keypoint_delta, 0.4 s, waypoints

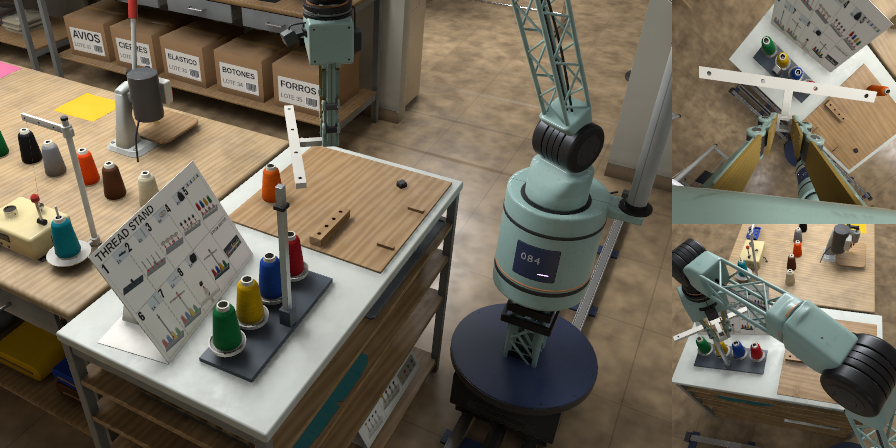R -15 657 1242, 1 100 1, -13 -1 99, 27. Camera 1155, 0 58 81, 100 0 0

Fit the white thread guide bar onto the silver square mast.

R428519465485500527510500471
